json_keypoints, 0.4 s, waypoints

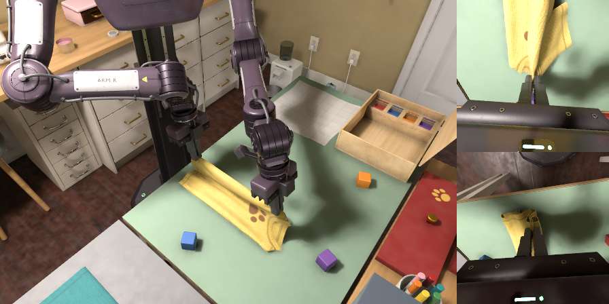R 332 20 78, 19 9 -98, -45 89 0, 4. L 590 152 98, 18 9 -98, -45 89 0, 4. Base. Camera 978 -103 759, -66 23 -72, 33 94 -1
{"right": {"points": [309.7, 8.8, 195.3, 337.5, 9.1, 78.0, 326.5, 30.7, 77.9]}, "left": {"points": [568.5, 141.9, 215.8, 584.9, 163.0, 98.2, 595.6, 141.7, 98.3]}, "base": [0.0, 0.0, 0.000]}

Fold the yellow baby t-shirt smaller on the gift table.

{"right": {"points": [316.1, -5.4, 212.8, 346.0, -5.7, 95.9, 334.7, 17.5, 95.7]}, "left": {"points": [577.0, 121.8, 237.7, 596.5, 142.2, 120.6, 605.3, 124.2, 120.7]}, "base": [0.0, 0.1, 0.000]}
